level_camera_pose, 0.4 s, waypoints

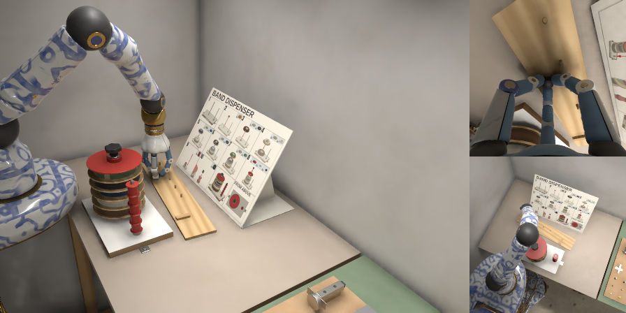R -229 653 1124, 0 100 -1, 88 -1 -47, 13, tips 0 -15 146, 14 8 146, -12 7 146. Base. Camera 676, 2 46 89, 100 -4 0
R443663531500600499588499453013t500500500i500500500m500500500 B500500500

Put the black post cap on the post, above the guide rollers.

R443632514500600499588500452000t500505498i492495496m507496496
